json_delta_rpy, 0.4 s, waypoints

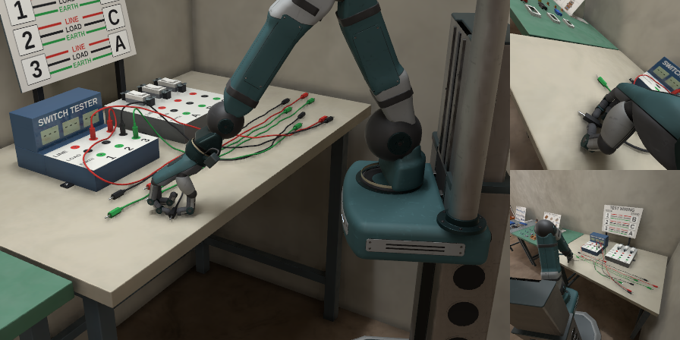R 511 98 -5, 0 17 -99, 100 -6 -1, 7, tips 17 27 106, 19 53 107, 6 43 74. Base. Camera 203 1272 667, 10 -90 -43, -99 -11 -1

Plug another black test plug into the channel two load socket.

{"arm": {"position": {"x": 0.2, "y": -2.0, "z": 8.0}, "rotation": {"roll": 0.0, "pitch": 0.1, "yaw": -0.1}, "grip": 0.00, "thumb": {"thumb_x": 2.2, "thumb_y": 16.0, "thumb_z": -5.3}, "index": {"index_x": 3.2, "index_y": -11.6, "index_z": -8.6}, "middle": {"middle_x": 0.0, "middle_y": 0.0, "middle_z": -3.0}}, "base": {"forward": -0.1, "left": 0.0, "turn_left": 0.0}}
